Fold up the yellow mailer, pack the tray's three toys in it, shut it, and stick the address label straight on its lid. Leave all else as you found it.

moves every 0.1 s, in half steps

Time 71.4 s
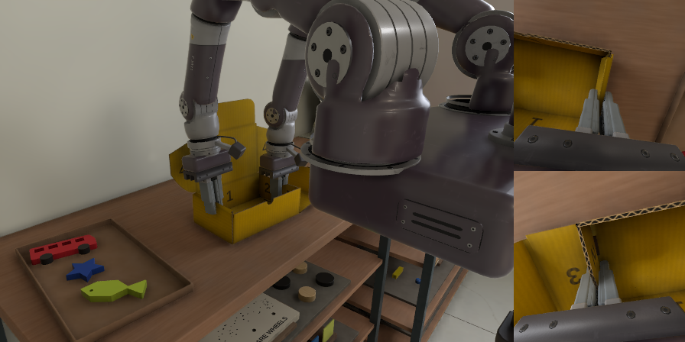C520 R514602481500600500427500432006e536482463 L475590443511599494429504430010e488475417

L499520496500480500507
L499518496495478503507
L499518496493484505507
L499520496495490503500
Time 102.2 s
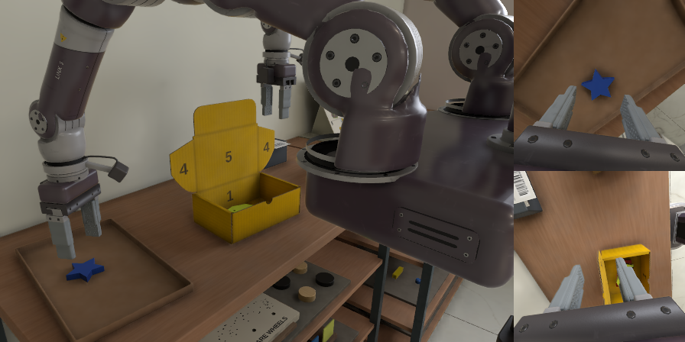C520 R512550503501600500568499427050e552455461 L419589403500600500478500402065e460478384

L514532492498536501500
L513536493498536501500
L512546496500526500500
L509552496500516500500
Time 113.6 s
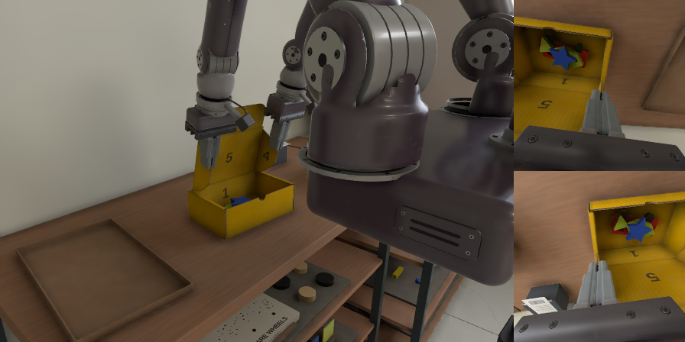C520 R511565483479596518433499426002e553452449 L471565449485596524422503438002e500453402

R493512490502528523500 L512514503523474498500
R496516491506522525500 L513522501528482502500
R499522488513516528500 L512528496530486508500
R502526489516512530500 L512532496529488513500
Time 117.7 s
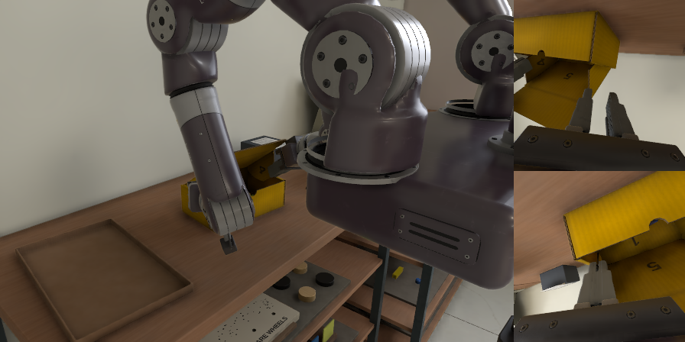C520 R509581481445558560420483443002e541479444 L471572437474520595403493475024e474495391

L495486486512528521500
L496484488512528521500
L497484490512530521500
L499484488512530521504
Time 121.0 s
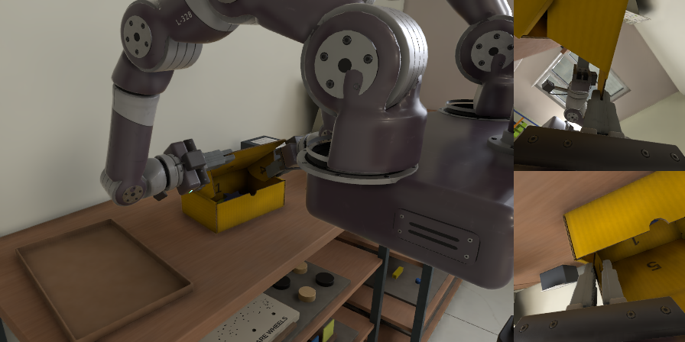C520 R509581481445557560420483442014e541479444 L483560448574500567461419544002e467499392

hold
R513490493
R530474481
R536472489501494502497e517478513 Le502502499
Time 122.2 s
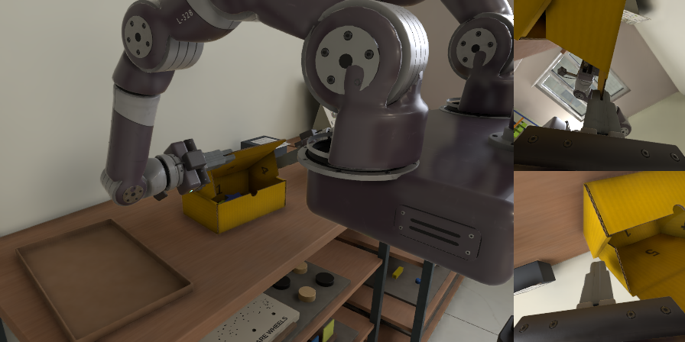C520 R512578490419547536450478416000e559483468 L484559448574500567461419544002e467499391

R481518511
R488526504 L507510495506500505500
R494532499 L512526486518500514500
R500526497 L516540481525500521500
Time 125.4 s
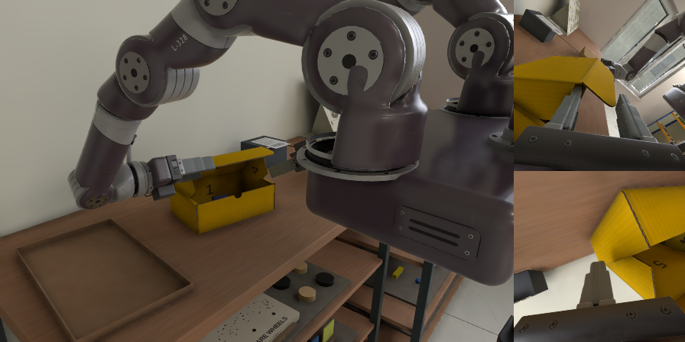C520 R509585492417546532455477414000e558491471 L470565445576508564558447438053e466509387

L482468523512508531500
L480468524510508532521
L482468523510508532500
L487474519510506525500
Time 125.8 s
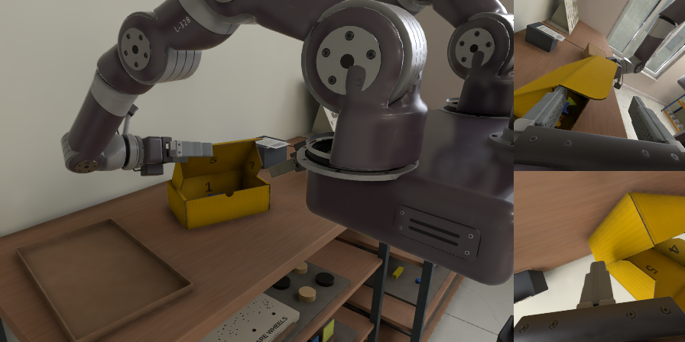C520 R509585492417546532455477414000e558491471 L465558451577522560564469430094e467502389

hold
hold
L500498497500500500500
hold
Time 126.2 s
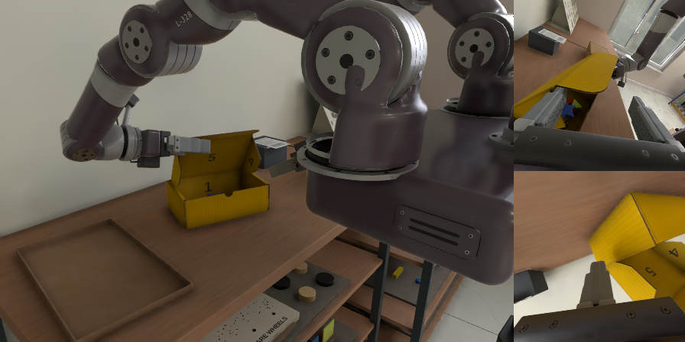C520 R509585492417546532455477414000e559491471 L464557452576525560565474428094e467501389

hold
hold
R502490496 L508490494485498486500
R503480493 L510482490469494470500
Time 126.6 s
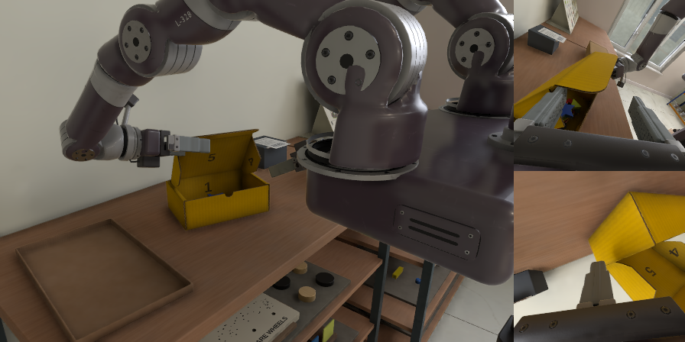C520 R509585492417546532455477414000e559490471 L465556452577524559564469430094e467500389

R501476492 L511478487463492465500
R501476492 L509480489463492465495
R501476494 L506484491463492465500
R501478494 L503488493463492465493
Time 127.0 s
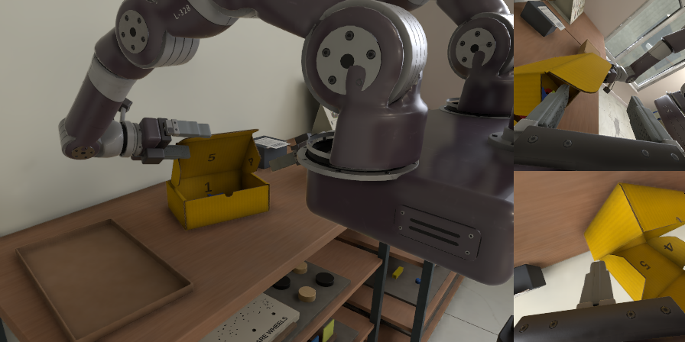C520 R509580490417546532455477414000e559485469 L466552450579520558555435447089e466498389

R501486494 L502492496463492465500
L502496496463494465492
L499498498463494465500
L496500505463492465492
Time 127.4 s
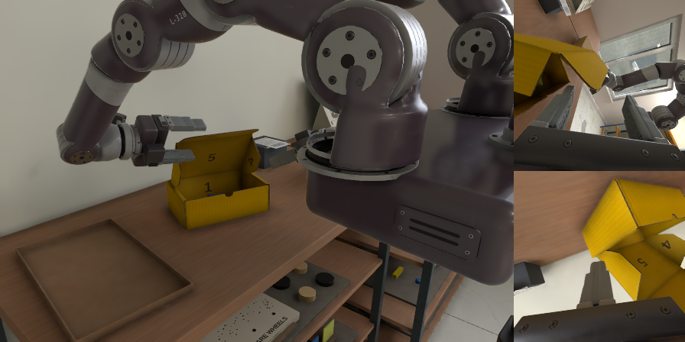C520 R509578490417546532455477414000e559484469 L466551450580514558536411471074e464499390

L494504509463492465500
L494506512463492465492
L493508510463492465500
L494508509463492465492
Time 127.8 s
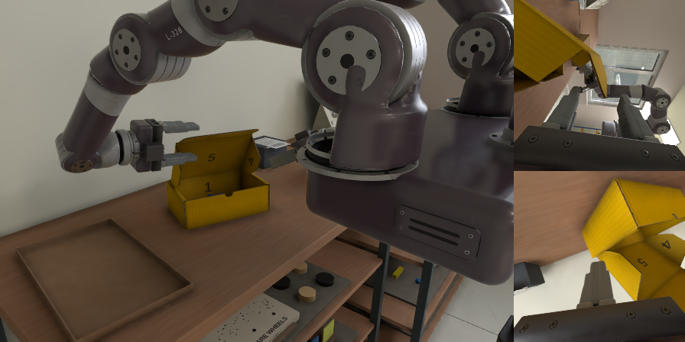C520 R509578490417546532455477414000e559484469 L464553452580509559511401499058e463504391

L496510508464492467500
L496512508467492467500
L498506504479494481500
hold
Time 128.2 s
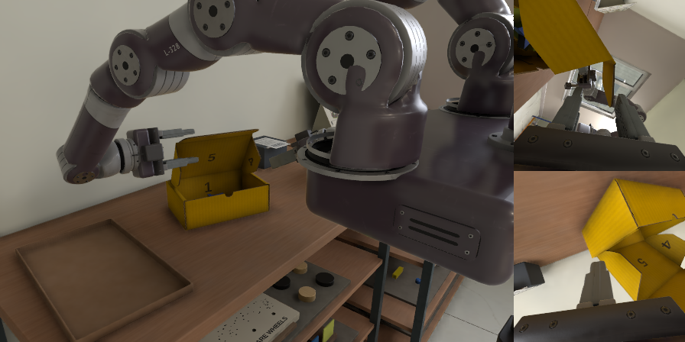C520 R509579490417546532455477414000e559484469 L463555454579505562489403521050e462508391

hold
L502498499500500500500
hold
hold
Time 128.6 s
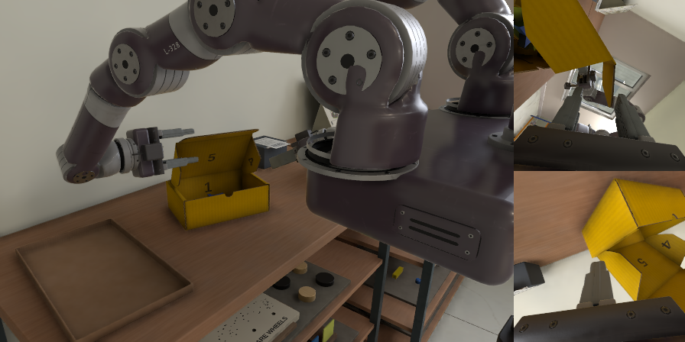C520 R509578490417546532455477414000e559484469 L463555454578505562489403522050e462508391

R504498502 L500488507488500494470
R506498505 L499478516476500487460
R509500506 L499484513481500491460
R509500506 L503496500496500498489
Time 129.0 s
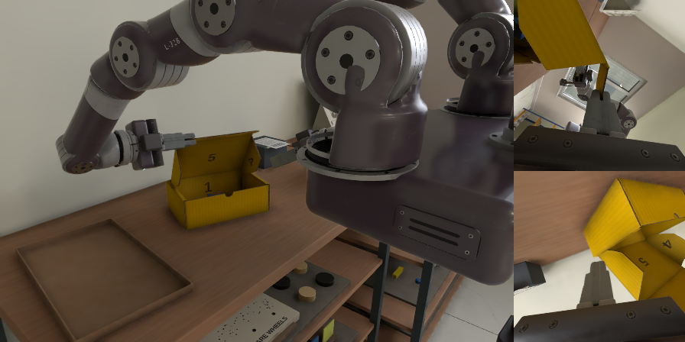C520 R510579491417546532455477414000e560484469 L462552456579507561483407532002e462505393

hold
hold
hold
L503502498500498500500
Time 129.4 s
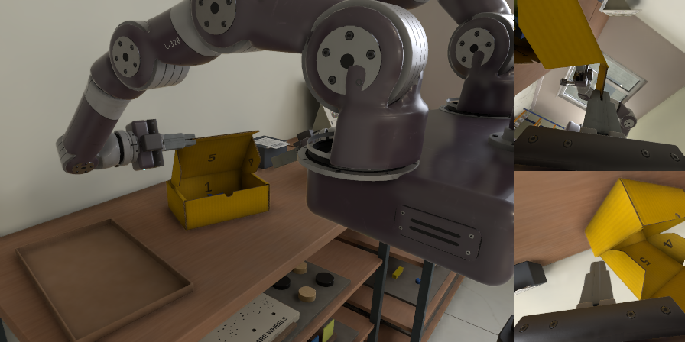C520 R510579491417546532455477414000e560484470 L463553455579507561484406531002e462505393

L515512487508496504500
L527522476516492508500
L533526471520490510500
L535526470520490510500
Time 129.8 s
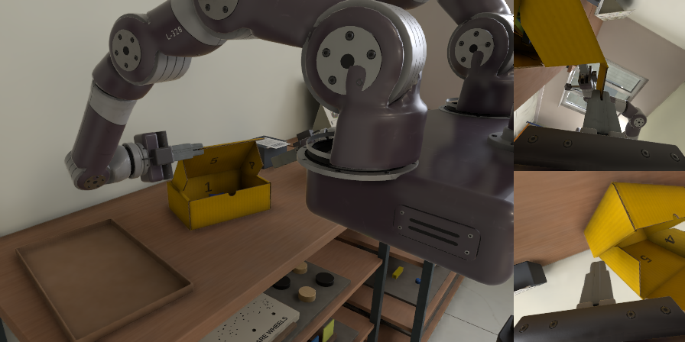C520 R510579491417546532455477414000e560484470 L468557451574505567489403519002e463503390

L536526472520492510500
L533528474520492510500
L533530477521492512500
L534530478519492513500
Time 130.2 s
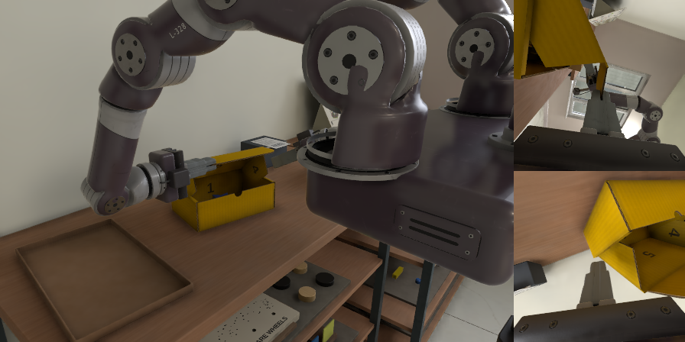C520 R510579491417546532455477414000e560484470 L475564446569501572498400504002e465504388

L535532480518490512500
L533532481518490512500
L534534483519492513500
L534536486519492513500
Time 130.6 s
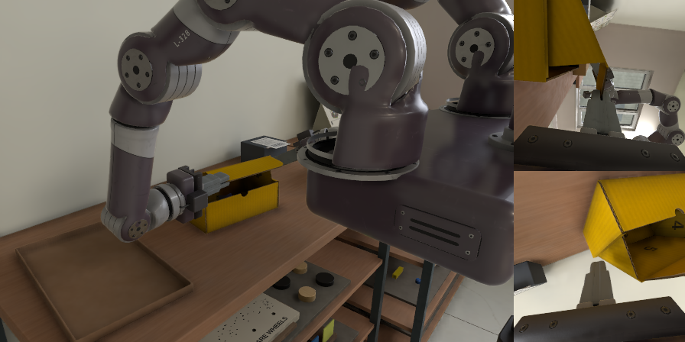C520 R510579491417546532455477414000e560484470 L481572443564498577509401490002e467509386

L532536487519490513500
L531536488520490515500
L526540491519492516500
L518538494518496514500
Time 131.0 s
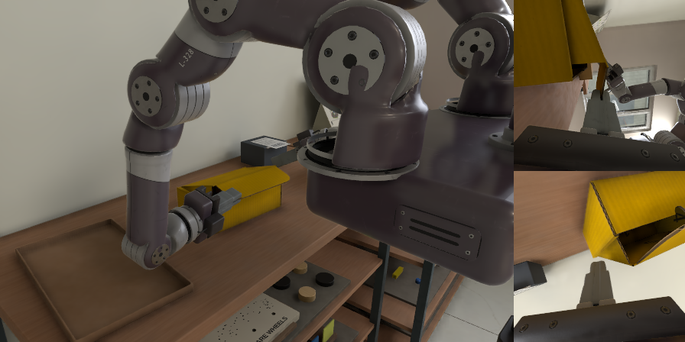C520 R510579491417546532455477414000e560484470 L487580441559495580522405478002e469517385

L509514499511498509500
L500484503505500504500
L493462507502500499500
L491458509499500496500
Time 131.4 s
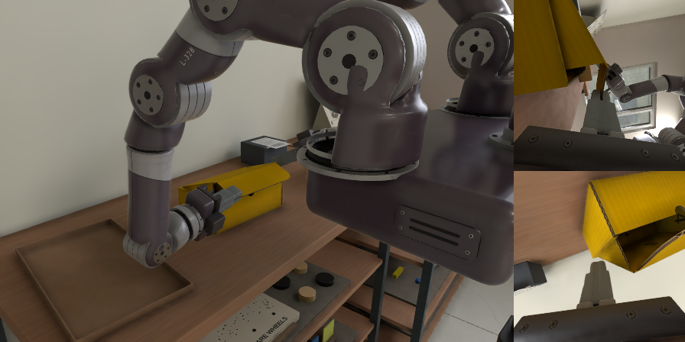C520 R510579491417546532455477414000e560484470 L487578442559494580525406475002e470517385

L495470506
hold
hold
hold
R489502498
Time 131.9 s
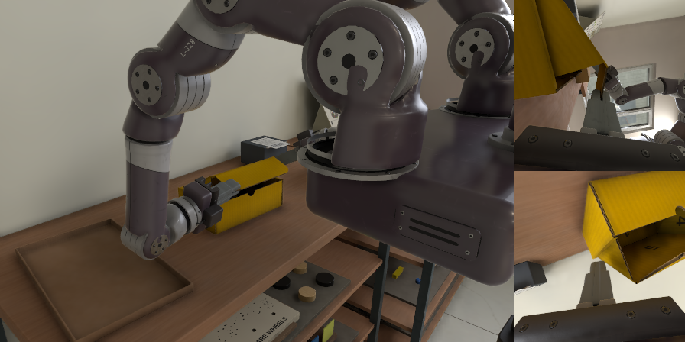C520 R510579491417546532455477414000e560484470 L486575443559494580524406475002e469514385

R479506498
R482514498
R492520499
R499524498 L502498499500500500500
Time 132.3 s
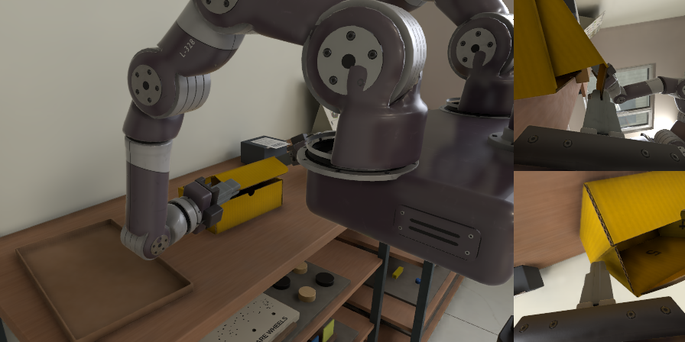C520 R506582491417546532455477414000e557487469 L486575442559493580524406475002e469514385

R500526497
R503518498
hold
hold
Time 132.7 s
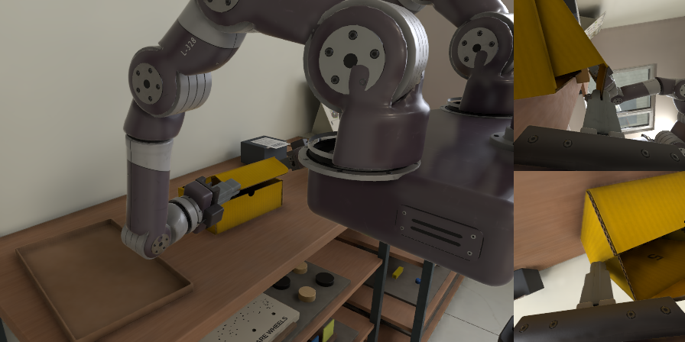C520 R506584491416544532455477413000e557490470 L486574443559494581524406476002e470513386

R503516498 L493492505511500509500
R502518496 L488486511524500520500
L484484516529500523500
R503518498 L483486517529500523500
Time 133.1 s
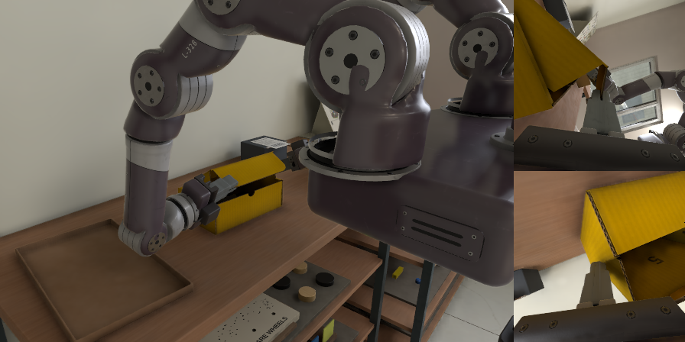C520 R506584491416543532456477413000e557491470 L484573445560491580534413465002e470514386

L486492515529500523500
L488500511527500525500
L490502510527500525500
L490504510530500525500
